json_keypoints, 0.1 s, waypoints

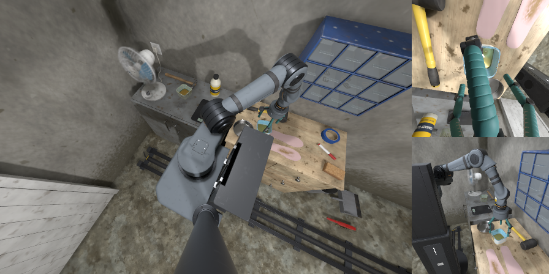R -203 -494 90, 0 0 -100, -88 48 0, 128. Camera -34 115 915, 18 -37 -91, -90 -43 0
{"arm": {"points": [-202.1, -493.5, 210.5, -137.6, -529.3, 90.3, -267.4, -458.1, 90.6]}}

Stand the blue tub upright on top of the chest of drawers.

{"arm": {"points": [-200.1, -495.6, 237.0, -136.9, -530.0, 116.0, -265.3, -457.9, 118.1]}}
